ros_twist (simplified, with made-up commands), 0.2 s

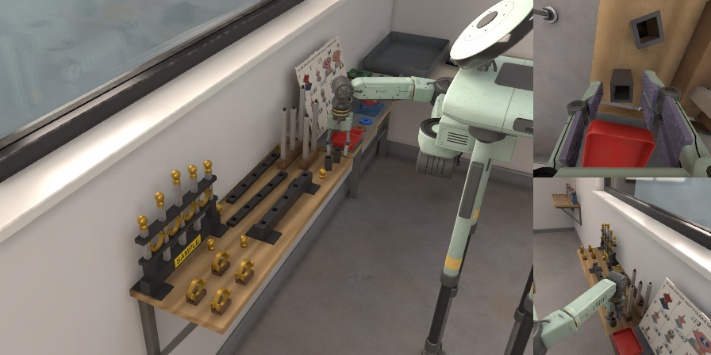R 612 -189 52, 0 0 -100, 98 22 0, 46. Base. Camera 5 1522 1096, 39 -74 -55, -88 -47 0

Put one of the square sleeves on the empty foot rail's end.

twist: {linear: {x: 0.000, y: -0.001, z: -0.027}, angular: {x: 0.00, y: 0.00, z: 0.00}}
gripper: {position: 0.046}
cmd_vel: {linear: {x: 0.000, y: 0.000}, angular: {z: 0.00}}
